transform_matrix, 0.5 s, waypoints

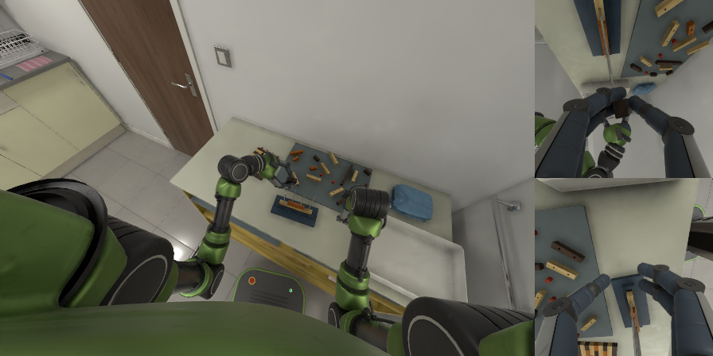R 417 -218 156, 0 0 -100, -97 26 0, 34, tips 0 -26 146, 12 25 147, -12 25 147. L 467 8 234, 7 -71 -70, 95 -16 26, 6, tips 0 14 145, 12 -6 146, -12 -12 147. Base. Camera 100 15 801, 53 11 -84, 21 -98 0
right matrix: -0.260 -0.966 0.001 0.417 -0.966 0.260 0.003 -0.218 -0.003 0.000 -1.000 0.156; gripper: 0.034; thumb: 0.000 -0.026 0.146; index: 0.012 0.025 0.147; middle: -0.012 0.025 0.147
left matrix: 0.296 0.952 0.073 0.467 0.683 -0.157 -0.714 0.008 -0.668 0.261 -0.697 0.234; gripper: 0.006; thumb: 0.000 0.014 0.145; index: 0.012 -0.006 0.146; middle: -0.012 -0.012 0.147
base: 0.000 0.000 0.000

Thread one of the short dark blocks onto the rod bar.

right matrix: -0.260 -0.966 -0.001 0.418 -0.966 0.260 0.004 -0.219 -0.004 0.002 -1.000 0.155; index: 0.012 0.026 0.147
left matrix: 0.320 0.947 0.015 0.539 0.852 -0.281 -0.441 -0.040 -0.414 0.154 -0.897 0.166; gripper: 0.000; thumb: 0.000 0.012 0.144; index: 0.012 -0.005 0.146; middle: -0.012 -0.008 0.145
